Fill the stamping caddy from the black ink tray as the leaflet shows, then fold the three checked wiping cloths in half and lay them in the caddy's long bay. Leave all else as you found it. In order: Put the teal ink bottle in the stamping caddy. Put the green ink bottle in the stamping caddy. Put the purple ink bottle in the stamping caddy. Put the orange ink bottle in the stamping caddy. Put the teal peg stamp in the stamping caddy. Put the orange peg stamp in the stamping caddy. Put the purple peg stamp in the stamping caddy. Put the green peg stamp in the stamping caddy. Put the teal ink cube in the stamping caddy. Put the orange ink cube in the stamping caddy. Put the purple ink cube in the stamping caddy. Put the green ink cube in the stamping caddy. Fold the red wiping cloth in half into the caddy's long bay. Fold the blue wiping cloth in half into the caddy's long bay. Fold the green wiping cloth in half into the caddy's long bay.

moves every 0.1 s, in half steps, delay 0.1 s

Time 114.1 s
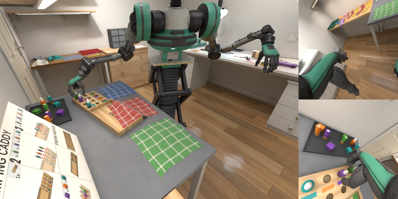C532 R384603446500600500401500489044t515517625i524576626m506576626r490540566l479539560e457558521 L673569455500600500518500598096t515512623i521394624m504394625r487393622l472396602e631561530

R458466492
R433484490e453488475
R411498487e444486465
R401500486e444486457
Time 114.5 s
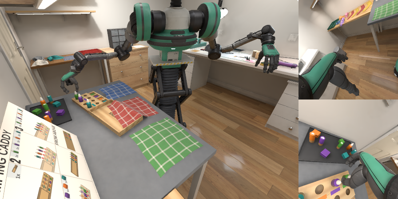C532 R372597445501600500401501489044t515517625i524576626m506576626r490540566l479539560e447556516 L673569455500600500518500598096t515512623i521394624m504394625r487393622l472396602e631561530

R397500484e443484449
R395498484e443480445
R395498486e445478441
R399500486e448474439
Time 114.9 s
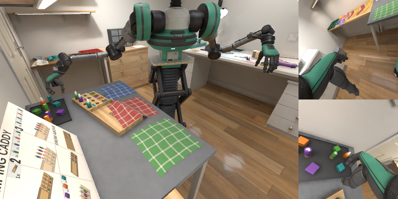C532 R353597442501600500401501489044t515517625i524576626m506576626r490540566l479539560e438553508 L673569455500600500518500598096t515512623i521394624m504394625r487393622l472396602e631561530

R409500487e453472441
R419500487e459470442
R433500490
R446498493
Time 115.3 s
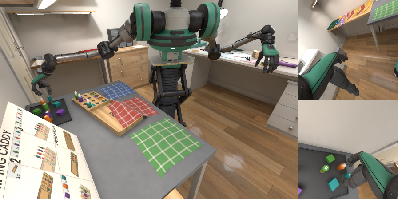C532 R333597439501600500401501489044t515517625i524576626m506576626r490540566l479539560e426545493 L673569455500600500518500598096t515512623i521394624m504394625r487393622l472396602e631561530

R462500496
R476500497
R488500499
hold
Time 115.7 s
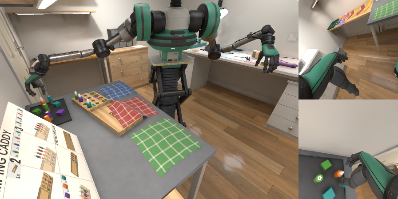C532 R327597439501600500401501490044t515517625i524576626m506576626r490540566l479539560e423542487 L673569454500600500518500598096t515512623i521394624m504394625r487393622l472396602e631561530

hold
hold
R502508498
R502518496
R502528498
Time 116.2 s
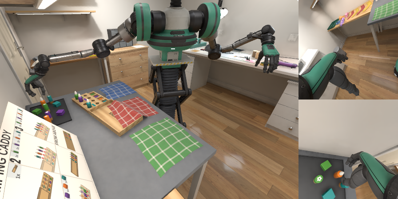C532 R327599438500600500401500490044t515517625i524576626m506576626r490540566l479539560e423543486 L673569455500600500518500598096t515512623i521394624m504394625r487393622l472396602e631561530

R502530500
R502532500
R502532500
R500530500
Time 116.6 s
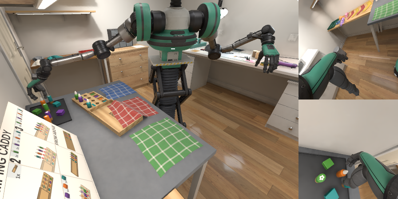C532 R327605438500600500401500490044t515517625i524576626m506576626r490540566l479539560e424544484 L673569455500600500518500598096t515512623i521394624m504394625r487393622l472396602e631561530

R500530500
R500524500
R500520500
R500510500
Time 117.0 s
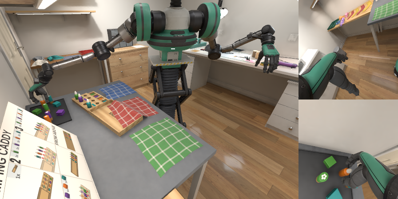C532 R327610438500600500401500490044t515517625i524576626m506576626r490540566l479539560e424545483 L673569454500600500518500598096t515512623i521394624m504394625r487393622l472396602e631561530

hold
hold
hold
Rt500503500i500496500m500496500
Rt500506500i500494500m500494500
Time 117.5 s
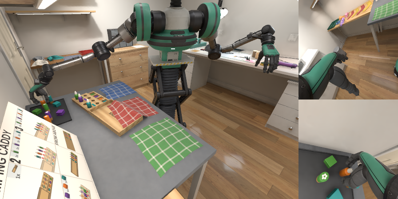C532 R327611438500600500401500490044t515517625i524576626m506576626r490540566l479539560e424545482 L673569455500600500518500598096t515512623i521394624m504394625r487393622l472396602e631561530

Ri500494500m500494500
Rt500505500i500493500m500494500
Rt500505500i500493500m500494500
Ri500493500m500494500
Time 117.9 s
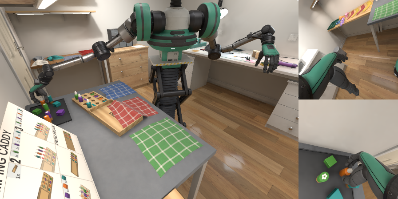C532 R327611438500600500401500490030t515524625i524568626m506569626r490540566l479539560e424545482 L673569455500600500518500598096t515512623i521394624m504394625r487393622l472396602e631561530

Rt500505500i500493500m500493500
R500500500t500505500i500493500m500493500
Rt500501500i500493500m500498499
Rt500502499i499498499m500497498
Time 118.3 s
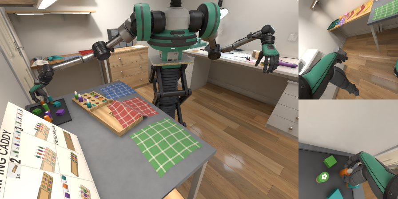C532 R327611438500600500401500490020t515527625i524560626m506563627r490540566l479539560e424545482 L673569455500600500518500598096t515512623i521394624m504394625r487393622l472396602e631561530

Rt500510497i499496498m500495497r500500499l500500499
Rt501517495i498495497m500492497r500500497l500500497
Rt501516496m500493498l501500497
Rt501514496i499494498r500500497
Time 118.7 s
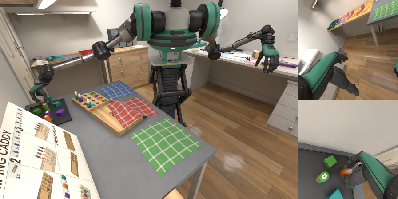C532 R327611438500600500401500490018t515528624i524560625m506562626r490540564l479539557e424545482 L673569455500600500518500598096t515512623i521394624m504394625r487393622l472396602e631561530

Rt501513497r500500497l501501497
Rm499492497
Rr500500497
R500498500r500500497l500500498
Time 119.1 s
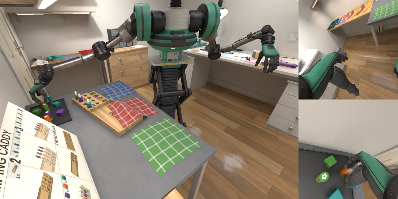C532 R327611438500600500401500490018t515528624i524559625m506562626r490540561l479540555e424545482 L673569455500600500518500598096t515512623i521394624m504394625r487393622l472396602e631561530

R500488500
R500474500r500501497l500500498
R500458500
R500444500
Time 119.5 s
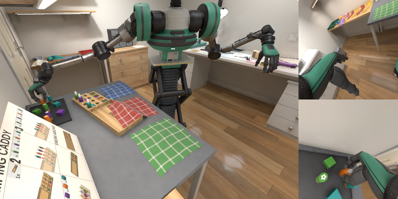C532 R327608438500600500401500490018t515528624i524559625m506562626r491540558l479540553e424545483 L673569454500600500518500598096t515512623i521394624m504394625r487393622l472396602e631561530

R504436500r499501499l500501499
R512436499
R540456500t501515496i498493498m500492497r499501499
R570478500t501517495m500491496r500502499l500501499e527522561
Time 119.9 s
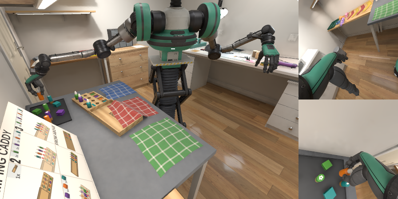C532 R329595438500600500401500490018t515528624i524559625m506562626r490541557l479541551e424543488 L673569455500600500518500598096t515512623i521394624m504394625r487393622l472396602e631561530

R596494501502500500500t501519495i498492498m500490496
R608498500i499491497
R614502500t501518495
R616502499i498491497
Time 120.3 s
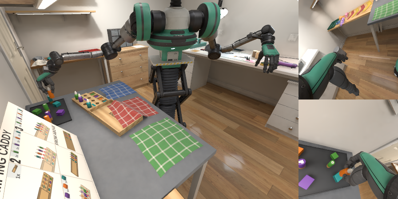C532 R349594438499600501401499490017t515528624i524559626m506562626r490543556l478542551e432549501 L673569455500600500518500598096t515512623i521394624m504394625r487393622l472396602e631561530

R616502497502500498500e547520549
R616502497e543514544
R616502497e544514540
R614504498e544514534
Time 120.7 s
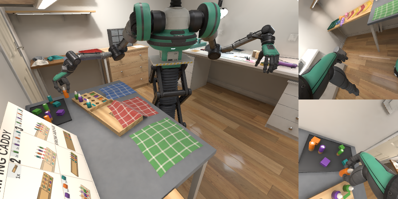C532 R376594438499600501401499490017t515528624i524559626m506562626r490543556l478542551e445555514 L673569455500600500518500598096t515512623i521394624m504394625r487393622l472396602e631561530

R604506498
R590512499
R558530499
R528546498502500498500
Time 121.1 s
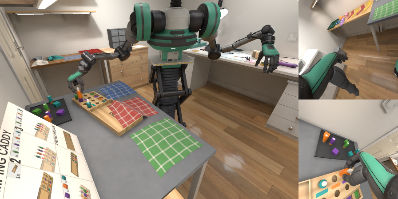C532 R393595437499600501401499490017t515528624i524559626m506562626r490543556l478542551e451557518 L673569455500600500518500598096t515512623i521394624m504394625r487393622l472396602e631561530

R508548500t501515495i499493497m500491496
R502538500t500513497i499494498m500492497
R502526500e500500502
R502518500
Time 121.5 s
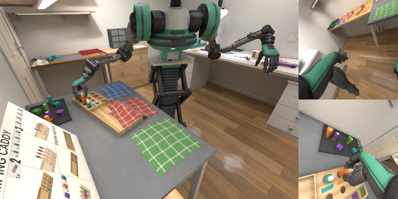C532 R395604437500600502401500490018t515528625i524559625m506562626r490543556l478542551e454559518 L673569454500600500518500598096t515512623i521394624m504394625r487393622l472396602e631561530

R500510500
hold
hold
hold
R500502500
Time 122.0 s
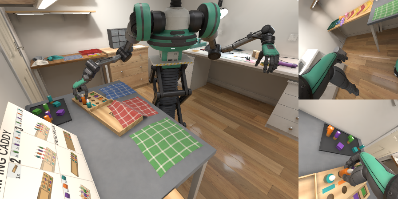C532 R395606437500600502401500490018t515528625i524559626m506562626r490543556l478542551e454559518 L673569455500600500518500598096t515512623i521394624m504394625r487393622l472396602e631561530

R500504500
R502504500500500498500
R502504500
hold
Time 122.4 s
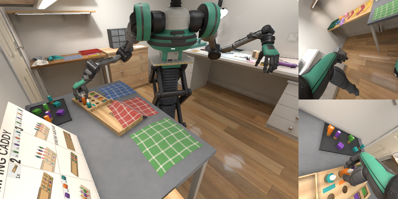C532 R395607437501600502401501490018t515528625i524559626m506562626r490543556l478542551e454559518 L673569455500600500518500598096t515512623i521394624m504394625r487393622l472396602e631561530

hold
hold
R500502500
hold
R500504500
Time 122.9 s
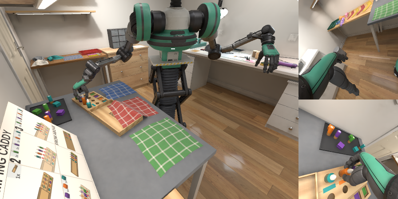C532 R395607437501600502401501490018t515528625i524559626m506562626r490543556l478542551e454559518 L673569455500600500518500598096t515512623i521394624m504394625r487393622l472396602e631561530

R500504500
R500506500
R500504500
R500502500
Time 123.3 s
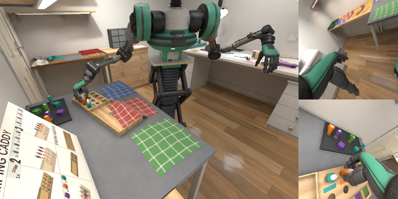C532 R395608437501600502401501490018t515528625i524559626m506562626r490543556l478542551e455559518 L673569455500600500518500598096t515512623i521394624m504394625r487393622l472396602e631561530

hold
hold
R500504500
R500506500
R500508500
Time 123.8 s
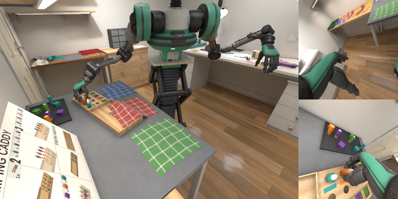C532 R395609437501600502401501490018t515528625i524559626m506562626r490543556l478542551e455560518 L673569455500600500518500598096t515512623i521394624m504394625r487393622l472396602e631561530

R500508500
R500508500
R500508500
hold
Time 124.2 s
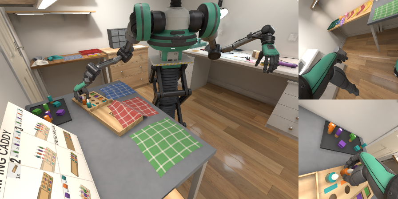C532 R395611437501600502401501490018t515528625i524559626m506562626r490543556l478542551e455560518 L673569455500600500518500598096t515512623i521394624m504394625r487393622l472396602e631561530

Rt502514496m500493497
Rt502516496m500492497
Rt502514496m500493497
Rt501511497i499495498m500494498
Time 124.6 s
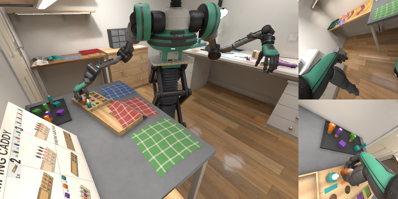C532 R395611437501600502401501490018t515528625i524559626m506562626r490543556l478542551e455560518 L673569455500600500518500598096t515512623i521394624m504394625r487393622l472396602e631561530

Rt500504499i500498499m500498499
Rt500499500i500501500m500501500
Rt500499500
Rt500498500i500502500m500502500
Rt500498500i500503500m500502500
Rt500495500i500508500m500507500r500499501l500499501
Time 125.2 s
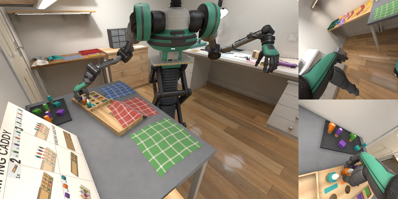C532 R395611437501600502401501490022t515526625i524561626m506565626r490543556l478542551e455560518 L673569455500600500518500598096t515512623i521394624m504394625r487393622l472396602e631561530

Rt500491500i499514500m500511500r500499502
Ri499513500m500510499r500498506l500499504
Rt500495500r500499504l501499504
Rt500499500i500503500r500498504l501499506
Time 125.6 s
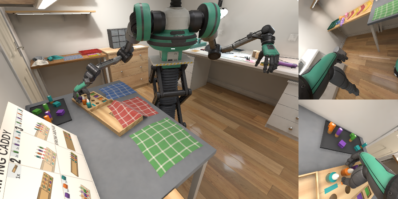C532 R395611437501600502401501490042t515518625i523575626m506575626r490541560l478540553e455560518 L673569455500600500518500598096t515512623i521394624m504394625r487393622l472396602e631561530

Rr500498503
Rr500499503l500500503
Rl500500502
Rr500500502
Rr500500502
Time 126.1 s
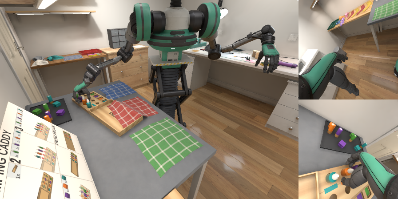C532 R395611437501600502401501490044t515517625i524576626m506576625r490539565l478539559e455560518 L673569455500600500518500598096t515512623i521394624m504394625r487393622l472396602e631561530

hold
R500498500t500501500i500499500r500501501
R500488500t500506499i500497499m500498499r500501500
R500476500t500501500i500498500m500498500r500501500
R500460498
R498450500t500498500
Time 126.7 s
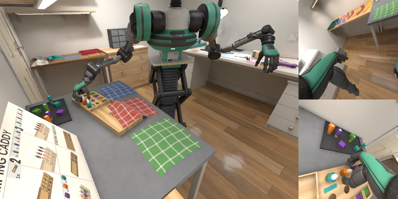C532 R395609437501600502401501490039t515521624i524574625m506575625r490540566l479539559e455560518 L673569455500600500518500598096t515512623i521394624m504394625r487393622l472396602e631561530

R488446501e482486501
R472452504
R446472509500502500500
R423492514500504500500
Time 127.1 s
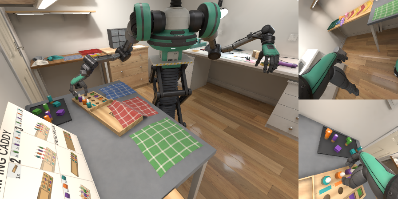C532 R391598438501600502401501490040t515519624i524574626m506574625r490540566l479539559e451557518 L673569455500600500518500598096t515512623i521394624m504394625r487393622l472396602e631561530

R405502517500506500500
R395502518498506500500e461486476
R391502520498506502500
R391502520498506502500
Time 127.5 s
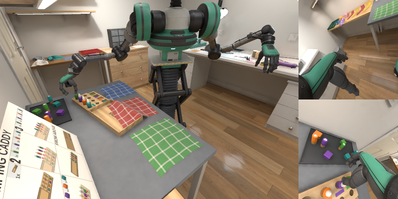C532 R371598441501600501400501494041t515519624i524574626m506574625r490540566l479539559e443555513 L673569455500600500518500598096t515512623i521394624m504394625r487393622l472396602e631561530

R391502520498508502500
R393502520
R403502519500506502500
R413502517500506502500e460474462
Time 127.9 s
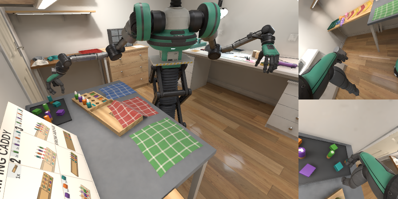C532 R352598445501600500400501498041t515519624i524574626m506574625r490540566l479539559e437552506 L673569455500600500518500598096t515512623i521394624m504394625r487393622l472396602e631561530

R429502514
R443502511500504504500
R458500506
R472500504500502502500
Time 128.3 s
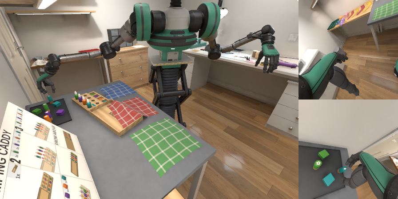C532 R335599448501600500400501501041t515519624i524574626m506574625r490540566l479539559e429547498 L673569455500600500518500598096t515512623i521394624m504394625r487393622l472396602e631561530

R486500503
hold
hold
hold
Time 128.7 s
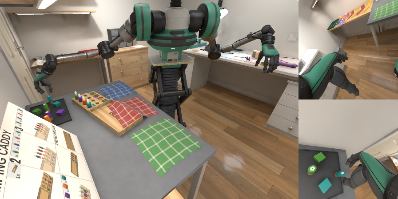C532 R332599449500600500400500502041t515519624i524574626m506574625r490540566l479539559e428546496 L673569455500600500518500598096t515512623i521394624m504394625r487393622l472396602e631561530

R502510500
R502518498
R500526500
R500530500
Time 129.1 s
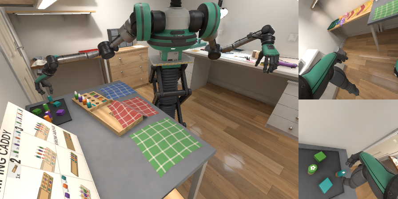C532 R332602449500600500400500502041t515519624i524574626m506574625r490540566l479539559e428547496 L673569455500600500518500598096t515512623i521394624m504394625r487393622l472396602e631561530

R500534500
R500532500
R500526500
R500518500
